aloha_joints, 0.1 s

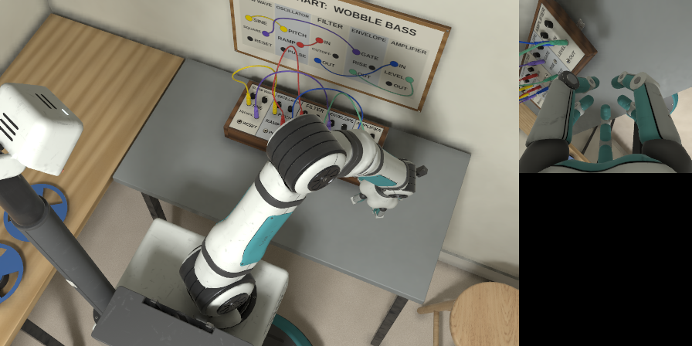R joints 35 26 122 -141 -30 -62, 486 -205 975, 28 19 -94, -95 16 -26, 42, tips 0 -29 147, 27 -9 147, 17 23 146, -17 23 146, -27 -9 147. Torso joints 767. Base. Camera -238 -257 2347, 43 22 -88, 41 -91 -3
[0.618, 0.450, 2.136, -2.459, -0.528, -1.075, 0.26, 0.000, -0.029, 0.147, 0.027, -0.009, 0.147, 0.017, 0.023, 0.146, -0.017, 0.023, 0.146, -0.027, -0.009, 0.147, 0.767, 0.000, 0.000, 0.000]

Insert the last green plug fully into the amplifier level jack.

[0.624, 0.440, 2.149, -2.478, -0.530, -1.054, 0.27, 0.000, -0.029, 0.147, 0.028, -0.009, 0.147, 0.017, 0.023, 0.146, -0.017, 0.023, 0.146, -0.028, -0.009, 0.147, 0.767, 0.000, 0.000, 0.000]
